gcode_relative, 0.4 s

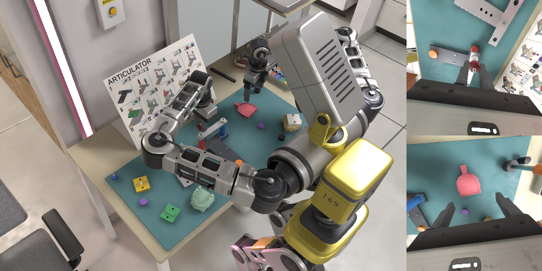R 462 -214 115, 0 0 -100, 17 -99 0, 94. L 440 91 159, 0 0 -100, 100 4 0, 23. Base. Camera -203 657 1138, 48 -43 -77, -67 -74 -1

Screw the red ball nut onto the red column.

T2 G91 G1 X-0.3 Y-0.1 Z-1.2 A0.0 B0.0 C0.0 S0.0
